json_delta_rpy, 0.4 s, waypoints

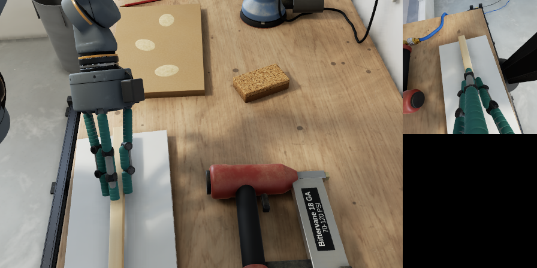R 353 93 66, 3 -65 -76, -85 -43 32, 26. Camera 497 -337 683, 1 66 -75, 100 -6 -4

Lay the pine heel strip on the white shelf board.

{"arm": {"position": {"x": 1.2, "y": -0.4, "z": -20.7}, "rotation": {"roll": 0.0, "pitch": 0.0, "yaw": 0.1}, "grip": 0.12}}
